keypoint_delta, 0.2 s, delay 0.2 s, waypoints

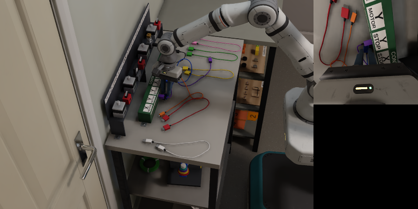R -35 1281 1256, -7 99 -16, -90 0 43, 14. Base. Camera 1314, -4 73 68, 100 6 0

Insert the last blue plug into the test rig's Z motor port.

R508506513509501496490500505 B500500500
